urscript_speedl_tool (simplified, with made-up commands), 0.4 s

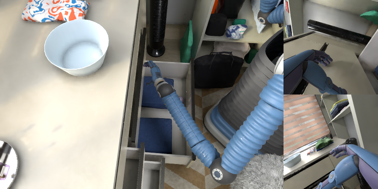R 426 640 1011, -70 36 -62, -68 -9 72, 116, tips 15 -27 139, 23 111 142, 6 111 142, -11 111 137. L 14 1213 782, -52 74 43, -3 48 -87, 96, tips 15 14 142, 23 -97 142, 6 -97 142, -10 -97 138. Camera 1743, -2 88 47, 100 2 0

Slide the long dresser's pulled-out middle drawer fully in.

right: speedl(in_tool([0.000, 0.000, 0.000, 0.00, 0.00, 0.00]), a=5)
right: rq_move(0)
right: set_thumb([0.000, 0.000, 0.000])
right: set_index([0.000, 0.000, 0.000])
right: set_middle([0.000, 0.000, 0.000])
right: set_ring([0.000, 0.000, 0.000])
left: speedl(in_tool([-0.016, -0.002, 0.010, 0.00, 0.00, 0.00]), a=5)
left: rq_move(44)
left: set_thumb([0.000, 0.000, 0.000])
left: set_index([0.000, 0.000, 0.000])
left: set_middle([0.000, 0.000, 0.000])
left: set_ring([0.000, 0.000, 0.000])
